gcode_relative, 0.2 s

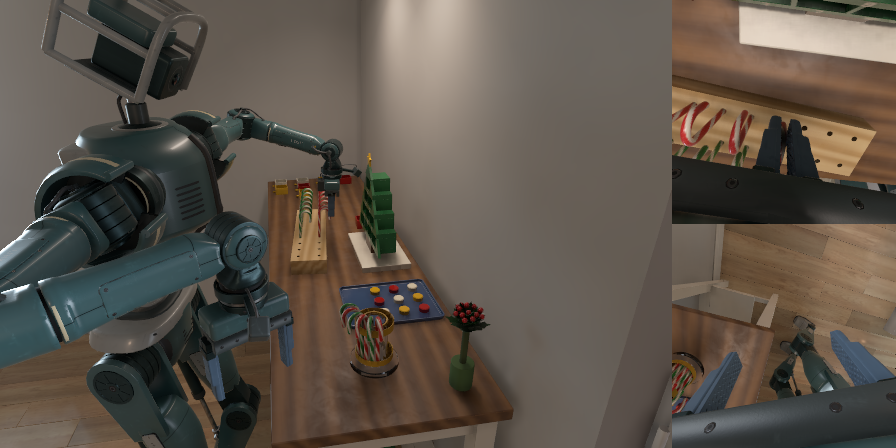R 302 -344 240, 0 0 -100, -77 -64 0, 96. L 351 512 138, -4 0 -100, 9 -100 0, 8. Base. Camera 458 -819 679, -6 91 -40, 100 6 -3

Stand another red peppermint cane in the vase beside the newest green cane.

T2 G91 G1 X1.0 Y-3.4 Z33.0 A0.0 B0.0 C0.0 S5.4
